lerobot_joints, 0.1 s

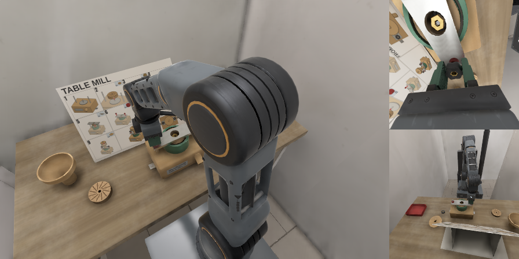R joints -8 4 121 0 55 108, 411 49 163, 0 0 -100, -98 18 0, 31. Torso joints 488. Base. Camera 6 128 662, 56 -33 -76, -51 -86 0
{"j1.pos": -7.8, "j2.pos": 3.8, "j3.pos": 120.8, "j4.pos": 0.1, "j5.pos": 55.2, "j6.pos": 108.4, "grip.pos": 33, "t1.pos": 488.1, "forward.pos": 0.0, "left.pos": 0.0, "turn_left.pos": 0.0}

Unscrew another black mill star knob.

{"j1.pos": -7.7, "j2.pos": 3.9, "j3.pos": 120.6, "j4.pos": 0.2, "j5.pos": 55.3, "j6.pos": 79.2, "grip.pos": 0, "t1.pos": 488.0, "forward.pos": 0.0, "left.pos": 0.0, "turn_left.pos": 0.0}
